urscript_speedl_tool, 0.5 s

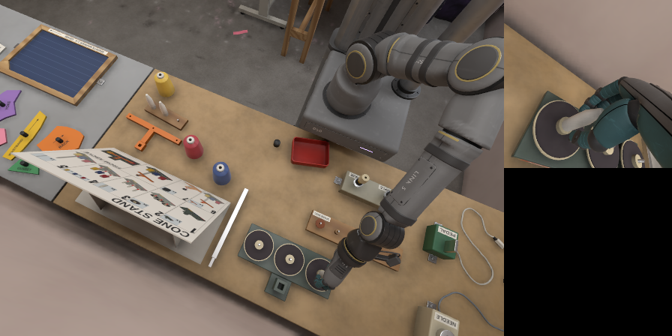R 223 687 -22, 1 100 2, -65 2 -76, 25, tips 12 21 104, 18 58 106, 4 58 105. Base. Camera 761, 5 93 36, 100 -5 0

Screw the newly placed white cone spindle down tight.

speedl(in_tool([0.002, -0.001, 0.001, 0.00, 0.00, -1.24]), a=5)
rq_move(175)
set_thumb([0.000, 0.000, 0.000])
set_index([0.000, 0.000, 0.000])
set_middle([0.000, 0.000, 0.000])
set_base([0.000, 0.000, 0.000])
